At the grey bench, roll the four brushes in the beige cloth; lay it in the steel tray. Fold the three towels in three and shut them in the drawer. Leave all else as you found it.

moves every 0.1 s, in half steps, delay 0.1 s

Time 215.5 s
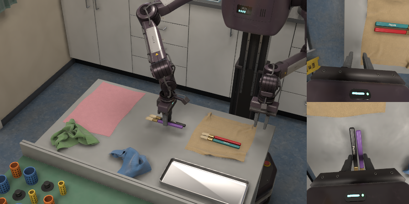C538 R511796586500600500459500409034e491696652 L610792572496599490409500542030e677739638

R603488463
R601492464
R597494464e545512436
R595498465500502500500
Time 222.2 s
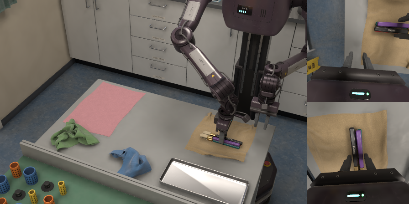C538 R569802564500600501458500409044e526708619 L610792572495599490409500542030e677739638

hold
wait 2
R497478504499500498500 L494496497502500499500
R496460505499502498500 L488496491503500498500
R492464502500512500500 L485496485
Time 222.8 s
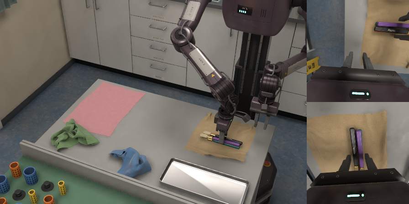C538 R569801565500600500458500409044e525707619 L610792571496599491409500542030e676739637

R490478503500522500497 L486498483502500499500
R480488502500528500500 L485498481502500499500
R472490499500532500500 L484498479502500499500
R462492498500536500500 L484498475
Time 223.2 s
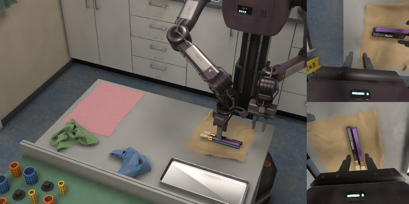C538 R567795564500600500446500416044e522706620 L606791567497600493409500542030e672740633

R457492497500536500500 L483498473502500499500
R453494494500534500497 L481500474
R451494491500534500500 L480500472
R453494490500536500500 L480500472
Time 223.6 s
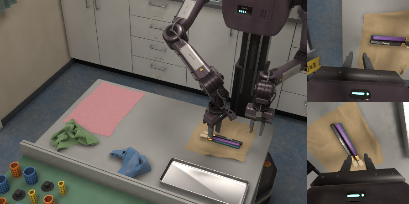C538 R557794563500600500425500434038e518706623 L602791561498600494409500542030e666741628

R453496490500536500496 L482498471502500499500
R459498488500536500500 L482498471
R465498490500536500500 L479500470
R469498490498534501500 L478500473503500501500
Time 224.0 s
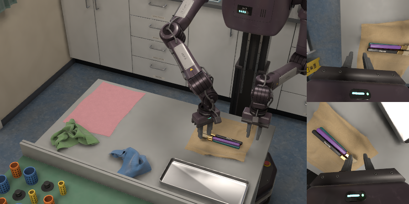C538 R547793560501600500410501456034e516706624 L598792554498600495409500542030e659742622

R472498491498534501500 L476500472
R475500489500536500500e504492491 L475502471502500499500
R477502488500536500497 L472502470
R479502487500534500500 L471502468502500499500
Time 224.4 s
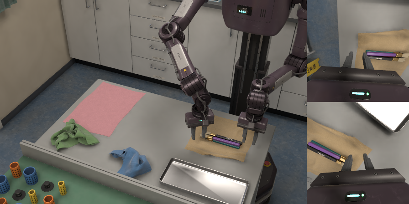C538 R541793557501600500402501482034e515705624 L592792548498600497409500542030e652741617

R480504488500534500500 L469504469
R481504490500536500500 L470506471502500499500
R483506491500536500500 L475506475502500499500
R487506493500534500500 L479508479502500499500
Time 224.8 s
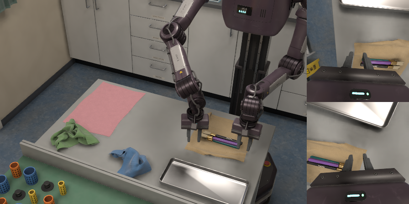C538 R536794554501600500400501509031e517705623 L585794540499600499409500543030e643738610

R490508494500534500500 L484510484
R493512495501528502500 L490512490
R496516497498520501500 L494518497
R499520498498516501500 L496526497500500500500
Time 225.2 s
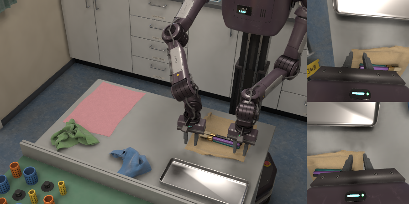C538 R533797552501600501406500533031e519706622 L581796536500600500409500542030e638736606

R498526501500514500500 L497528499
R501518502500508500500 L498518501
hold
hold
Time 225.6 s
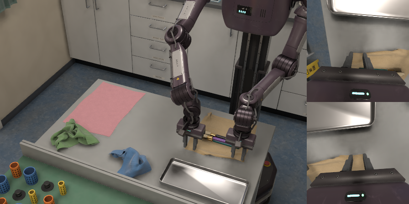C538 R532802552501600500409501542031e522707621 L580802536500600500410500543030e636735606

hold
hold
hold
R504498503 L503498501
hold
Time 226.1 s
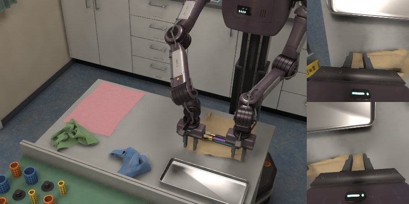C538 R532802552500600500409500542031e522707621 L580802536500600500409500543030e636735606

hold
hold
hold
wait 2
R500504504 L504506503500496500500e503500496
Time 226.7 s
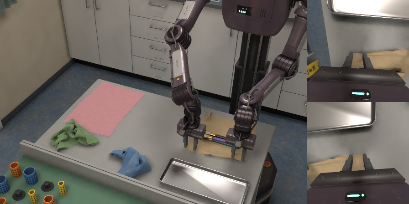C538 R533802552500600500409500542031e522707621 L581802536500600500409500543030e636735606

R501510506 L505512504500492500500e503500496
R501514506 L506516506501490502500
R500512504 L503514505501490502500
R500508504 L502508503
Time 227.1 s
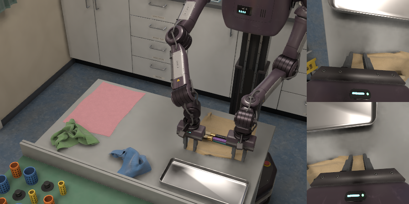C538 R533805552500600500409500542031e522708622 L581805536500600500407500537030e636736607

hold
R502498503
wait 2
R502500503 L503502501
R502502503 L503504501
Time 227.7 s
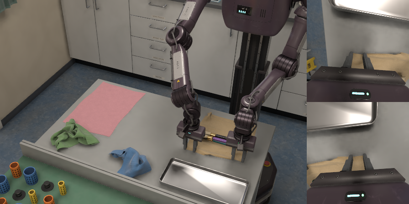C538 R533806552500600500409500542031e523709621 L581805536500600500407500536030e636736607

R502504503 L501506502
R502504503 L501506502
R502506503 L502506503
R502506503500500500497
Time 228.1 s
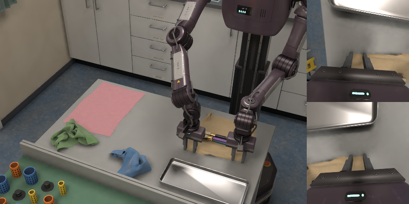C538 R533806552500600500409500542031e523709621 L581806536500600500407500536030e636735607

hold
R502506503500500500493 L501506502500500500494
R504506503
R505504502500500500490 L499506503500500500490
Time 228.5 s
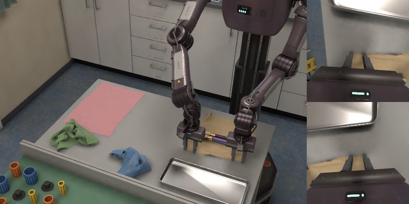C538 R533806552500600500409500543031e524709621 L581806536500600500407500536030e636735606

R505504502 L497504504
R504504503500500500496 L498504505500500500494
R505504502 L497506506
R505504502500500500495 L498504505500500500496
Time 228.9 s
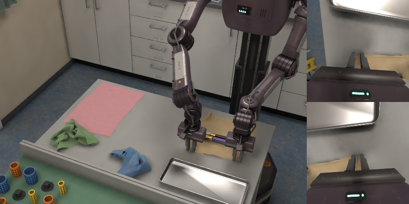C538 R534806552500600500409500542015e524709621 L580806536500600500407500536014e635735606

R505504502 L497504504
R505504502500500500497 L497506504500500500497
R507504501
R505504502500500500495 L498506505
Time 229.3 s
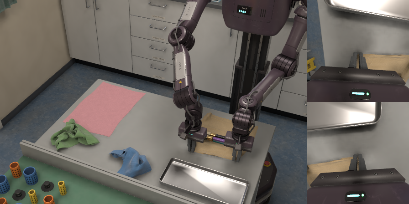C538 R534806551500600500409500542004e525708620 L579806537500600500407500536007e635735606

R507506501 L498504505
L497504504
R505504502 L499506503
hold
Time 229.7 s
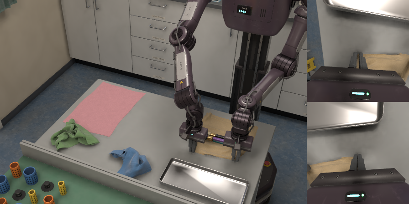C538 R535806551500600500409500542001e526708619 L579806537500600500407500536007e634735606

R502504503
L502504503
hold
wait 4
R502490508497500502500 L503492505497500502500
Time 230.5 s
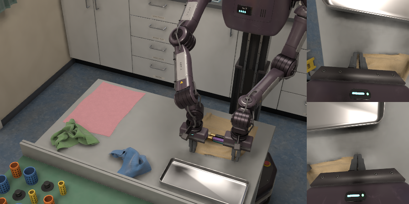C538 R535806551500600500409500542001e526708620 L579806537500600500407500536007e635735606

R502476512491500505500 L505480509493502504500
R504466516490500506500 L507472512491504505495
R506464519489498504500 L507470512489502504500
R508466518487498505500 L507472512487502505500
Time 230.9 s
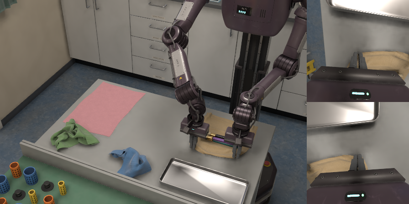C538 R536801553497600494409500542001e519710625 L579802539497600495407499537005e638737610

R510470517488500507500 L509476511487502505500
R510470517488500507500 L508478514488502507500
R509472520485500506500 L509478516486502508500
R511474524485500506500 L509480516485502506500
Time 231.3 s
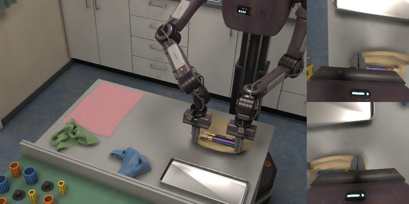C538 R537795557492598484409500542001e511711633 L581797541492599485408499539002e645740615

R512478525486500508500 L510482517485502506500
R512480525486500508500 L511484519483502507500
R513480527483500507500 L512486521483502507500
R515484531483500507500 L512488521483502507500
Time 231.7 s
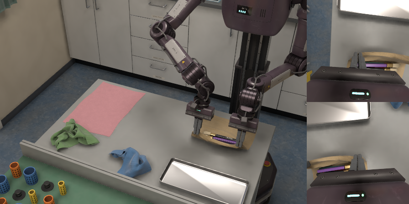C538 R540790562487595473409500542001e506712642 L582793545487595473408499540002e654741620

R516488532483500507500 L511488524483502507500
R516492532484500509500e480492530 L509492525483504507500
R517496530484500509500 L511498524483502507500
R517502530483500507500 L513502523483500507500
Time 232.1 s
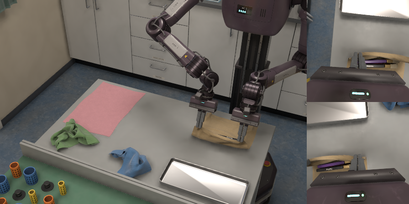C538 R543788569482590461409500542001e501712650 L584791550482590461409500542002e664741625

R516508532483500507500 L513504523483500507500
R516510532482500508500 L511504524483500507500
R517512530482500508500 L510506522483500507500
R515514526483500507500 L512508521483500507500
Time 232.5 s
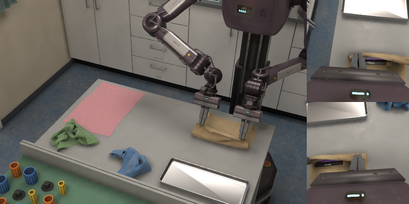C538 R546790576477583450409500542001e497709654 L587792555477584450409500542002e673740629

R512518521485500506500 L510508517486500508500
R511524519487500505500 L509512516486500508500
R509528520487500505500 L509514516485500506500
R508532518485500506500 L509514516487500505500
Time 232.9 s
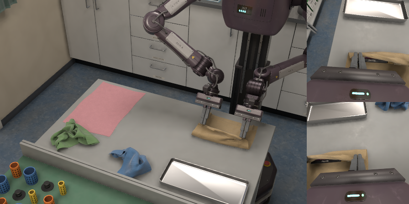C538 R549794580473576441409500542001e496702647 L589795559473576441409500542002e678739633

R506532515488500507500 L508516514490500506500
R505520509493500504500 L505510509493500504500
R503506505
hold
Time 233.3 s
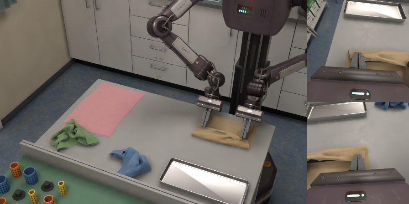C538 R550800582470571436409500542001e502701635 L590797561470571436409500542002e681738635

hold
hold
hold
R501500502
hold
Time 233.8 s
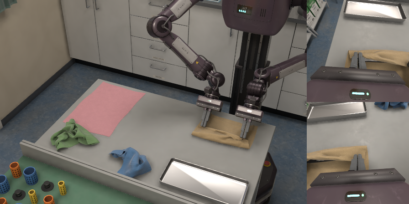C538 R549800582470571436409500542001e502701635 L590797561471571436409500542002e681738635

hold
R499500503500500500510 L503500501498500501510
R499500503500500500512 L505500502498502501512
R499500503 L505502502
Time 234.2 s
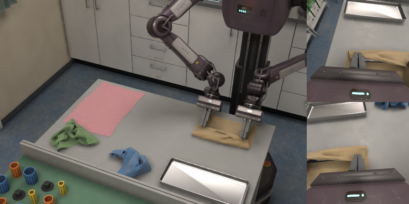C538 R549800582470571436409500542001e502701635 L590797561470571436409500542002e681737635

R500500504498500501519 L505502502500500500512
R500500504
R499500503 L503500501
L503500501
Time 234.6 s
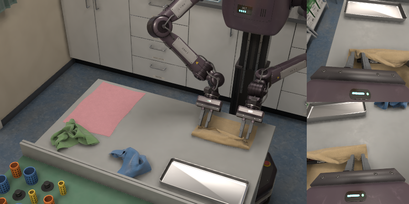C538 R549800583470570436409500542020e502701635 L591798561470571436409500542020e682737635

hold
hold
hold
hold
R505496509500500500503 L505498509498500501503
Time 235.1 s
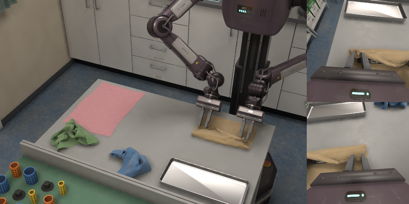C538 R549800583470570436409500542020e502701635 L591798561470571436409500542020e682737635

R508492518502500499505 L510498517498500501505
R514486524503500498500 L514494524502500499500
R513480527508500498507 L516490528507500496508
R516472532511500496500 L518480533512500493500
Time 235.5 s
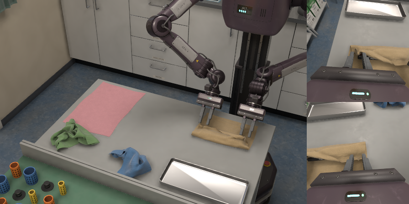C538 R551798587471572437409500542027e501700635 L593797564470572437409500542028e684736637

R519470538517500493500e467508564 L522472540517500493500
R523480542521500488500e470528590 L527480549522500490500
R525494548525500488500e484548607 L530494554525500488500
R526500552527500487500 L531504556527500487500
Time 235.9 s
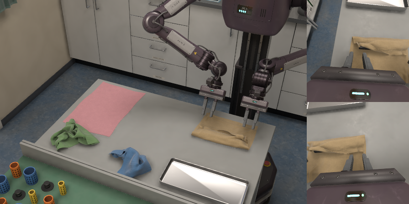C538 R555794595476582448409500542027e495703648 L598793574475582448410500543028e688734640

R525504553525500488503 L532508558527500487503
R520510548522500490500e526548575 L527514553521500488500
R519516542518500492500e526538552 L524520546517500490500
R519524535517500493500 L520526539517500493500
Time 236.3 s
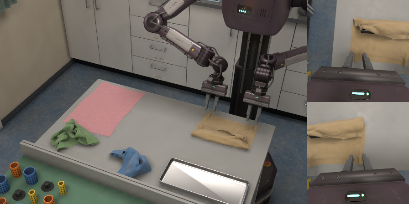C538 R560795606483592464409500542029e498714670 L604796586483591463410500543028e690733642

R518530533515500494500 L517530534515500494500
R512520521 L512520521509500495500
L505506509
hold
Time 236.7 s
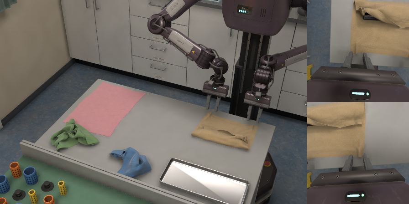C538 R563800612487595472409500542030e502720676 L607800591487595472410500543031e690732645

hold
R501500502
hold
hold
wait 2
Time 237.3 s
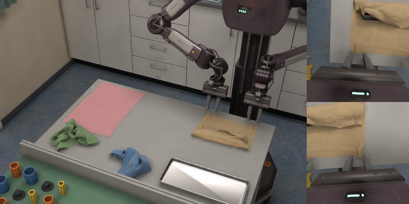C538 R562800612487595472409500542030e502720676 L607800591487595472410500543031e690733645

hold
R502498499 L500500500
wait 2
L501500502
hold
R503502501502500499500 L501502502502498499500
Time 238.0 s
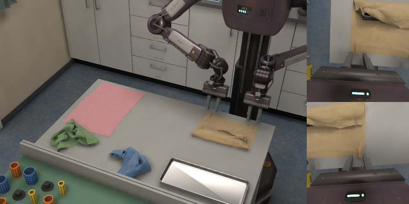C538 R563800611487595472409500542030e502720676 L607801591487595472410500543031e689733645

R503510498510500494500 L502510499511496496500
R503520498522500490500 L500518496523492492500
R501524502527502487500 L500522496528490489500
R500524504525502488500 L500520496526490490500
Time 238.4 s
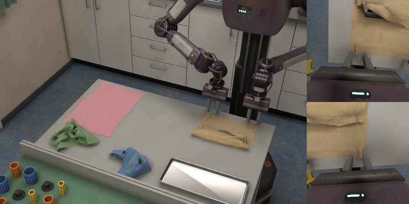C538 R563803611492598483409500542030e510726680 L606803590492598482408500539031e685735645

R502514503517500493500 L501510497516494496500
L502502499506498499500
hold
hold
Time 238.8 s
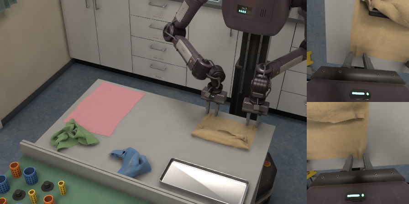C538 R563806611497600493409500543030e521733680 L606806590496600493406499535031e678737646

hold
hold
hold
R500500500 L501500502
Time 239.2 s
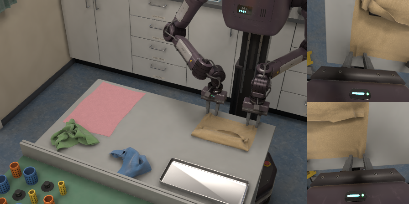C538 R563806611496600493409500542030e521733680 L606806590496600492406499535031e678737645

R501502502 L501502502
R501504502
R501504502 L501502502500500500497
R500504500500500500497 L501504502
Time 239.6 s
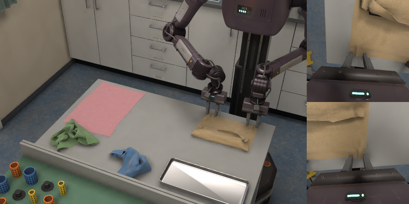C538 R563806611496600492409500543030e520733680 L606806590496600492406499535031e677737646

R500506500
L501506502500500500508
R500504500500500500509 L501504502
R501504502500500500496 L501504502500500500496
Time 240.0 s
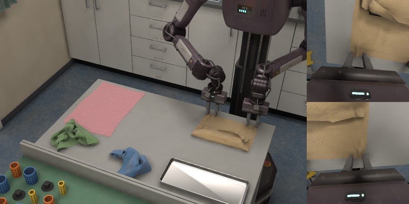C538 R563806611496600493410500543028e520733679 L607806590497600492406500535029e677737645

R503504501 L499504503
R504504500500500500490 L497502504501500502490
hold
R504502500499500498492 L497502504501500502494
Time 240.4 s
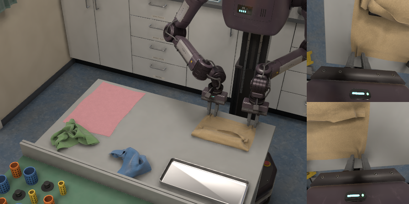C538 R563806611496600493410500543019e521733679 L606806590496600492406499535020e677737645

R505502502 L495502503
R505502502500500500496 L495504503500500500496
R504504500 L497504504
R506504499500500500497 L497502504500500500497
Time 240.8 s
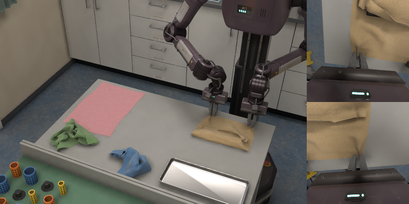C538 R564806610496600492410500543009e521733679 L605806590496600492406499535009e677737644

R506502499
R506504499500500500495 L497504504500500500495
R506502499 L497504504
L497504504
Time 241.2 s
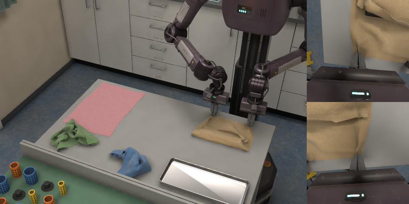C538 R565806610496600492410500543002e522734678 L604806590497600492407500535002e677738643

hold
R501504502
hold
hold
R501502502 L501502502
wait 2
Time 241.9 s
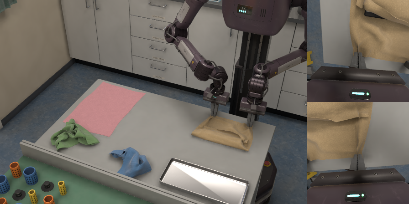C538 R565806610496600492410500543002e522734678 L604806591497600492407500535002e677738643

R500486500497498499500 L498486501497502504500
R498470497494498501500 L497470499495504503500
R496460493493500504500 L497460495493504504500
R497456490493500504500e535514510 L499458489493502504500
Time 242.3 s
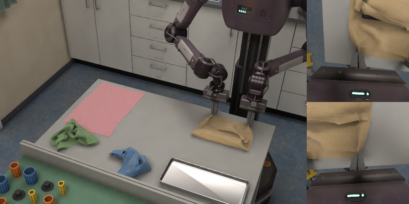C538 R565802609496599490409501542002e522734679 L603802590495599490407499537002e679738642

R497450483493500504500e563524518 L494454485493502504500
R496450480491500505500e599528534 L492452482490502503500
R490454478491500505500e604524534 L490454478490502503500
R486456478491500505500e580514520 L489458476493502504500
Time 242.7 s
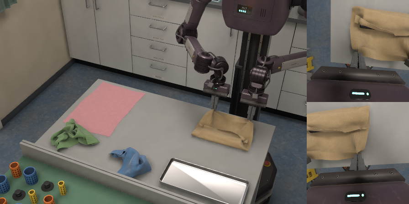C538 R564793605494599484409501542002e536738684 L602793587492598484408499539002e684737632

R483458470491500505500e552508503 L486460471493502504500
R482464464491500505500e533504493 L484464468492504502500
R480468461491500505500e513504486 L482470464492504502500
R479472459493500504500e498502480 L480474461492504502500
